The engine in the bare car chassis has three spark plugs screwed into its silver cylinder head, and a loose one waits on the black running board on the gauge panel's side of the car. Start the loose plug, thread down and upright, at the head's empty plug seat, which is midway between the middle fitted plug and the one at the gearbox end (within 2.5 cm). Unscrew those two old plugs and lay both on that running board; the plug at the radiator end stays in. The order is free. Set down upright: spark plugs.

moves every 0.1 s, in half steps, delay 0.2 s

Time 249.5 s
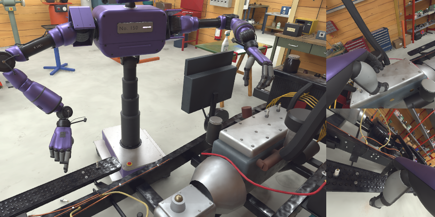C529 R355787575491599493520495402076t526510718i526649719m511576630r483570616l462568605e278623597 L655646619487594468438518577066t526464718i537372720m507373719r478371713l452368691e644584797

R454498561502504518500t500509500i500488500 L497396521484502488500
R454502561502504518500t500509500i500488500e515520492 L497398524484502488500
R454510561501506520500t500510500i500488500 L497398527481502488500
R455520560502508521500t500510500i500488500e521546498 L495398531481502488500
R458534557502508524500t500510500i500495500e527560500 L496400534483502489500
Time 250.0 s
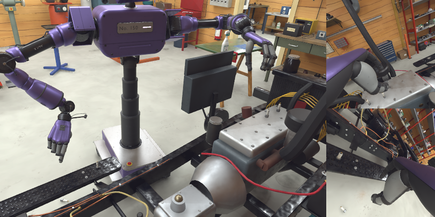C529 R343786589478597493516496401054t526524718i526632719m511576630r483570616l462568605e277626598 L656621623498589454442536573066t526464718i537372720m507373719r478371713l452368691e641586806

R465546549502506524500t500510500i500495500e542570493 L493402537484502488500
R472558542499506524500t500511500i500496500e556580487 L493400540483502486500
R479566532501508523500t500502499m500501499l501500499e565584489 L493404543481502488500
R485572525501508523500t500506499i500490499m500501496r500501497l501501497e569584490 L492404547481502488500
R493576516502506521500i499498499m500501500r500501500l501500500e571582495 L492404550481502488500
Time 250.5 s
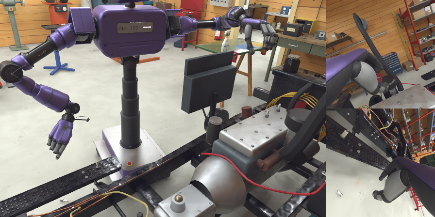C529 R330797603458591495509499400031t526541718i527621720m511576630r483570616l462568605e288646598 L655591632511578438449558564066t526464718i537372720m507373719r478371713l452368691e634592820

R499578510501504520500t501511499i501494499m500500498r500501497l500501498e572580499 L491408551483502486500
R503578506501504517500t500501501i499504501m500500503r500500502l500500501e571574503 L492408555483502486500e492516512
R503578506501506517500t500499501i499503501l500500501e570570507 L491410560481500488500e492520512
R504576504501506514500e568566512 L491412563481500488500e491518513
R504570504500504511500e564560513 L488414563483502486500e491514513
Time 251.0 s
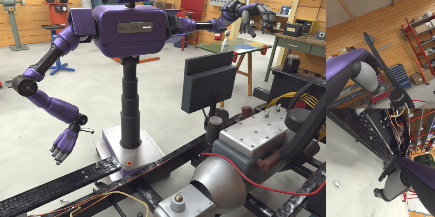C529 R327817607443582498503500400023t526547717i527617719m511576629r483571614l463569603e305667600 L654565645520564426458574553066t526464718i537372720m507373719r478371713l452368691e628601830

R504562501500502511500 L485414566483502486500e489512512
R503550503500502508500m499500500l501500500 L487418570483502489500e489518512
R504536501499502504500i500499500 L488424568483502489500
R503522500499500501500 L490434564485502489500
R501512501500500500500m499500500 L491444554487502491500
